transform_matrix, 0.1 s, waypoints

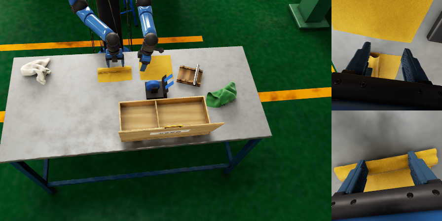R 433 0 894, 0 0 -100, 6 100 0, 77. L 485 157 932, -2 -21 -98, 100 -8 0, 60. Base. Camera 1540 1 2312, -46 15 -88, 18 98 8
right matrix: -0.998 0.063 0.002 0.433 0.063 0.998 0.001 0.000 -0.002 0.001 -1.000 0.894; gripper: 0.077
left matrix: 0.078 0.997 -0.018 0.485 0.974 -0.080 -0.211 0.157 -0.212 -0.001 -0.977 0.932; gripper: 0.060
base: 0.000 0.000 0.000

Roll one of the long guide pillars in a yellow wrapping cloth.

right matrix: -0.998 0.063 0.003 0.437 0.063 0.998 0.001 -0.001 -0.003 0.001 -1.000 0.893
left matrix: 0.079 0.997 -0.016 0.485 0.976 -0.081 -0.200 0.156 -0.201 0.000 -0.980 0.931
